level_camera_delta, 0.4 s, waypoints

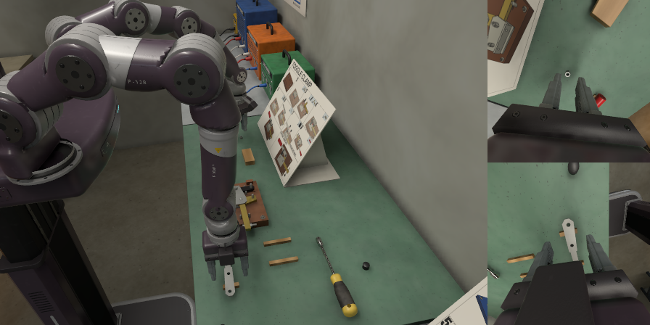R -73 699 521, 1 100 0, -99 1 -12, 63. L -55 712 1189, 0 100 0, -87 0 -49, 28. Base. Camera 758, -3 59 80, 100 6 0

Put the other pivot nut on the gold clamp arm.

R500500500 L503521498500523500500 B500500500
